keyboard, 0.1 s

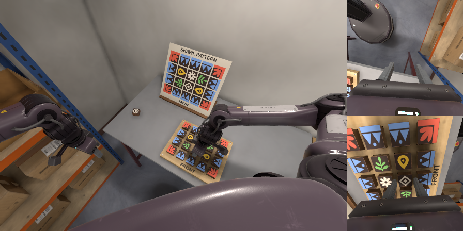R 115 668 270, -11 99 7, -50 0 -87, 46. L -341 574 221, 0 100 0, -94 0 34, 60. Base. Camera 1518, 0 81 58, 100 0 0

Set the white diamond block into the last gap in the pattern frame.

R> d6 r17 w3 z24
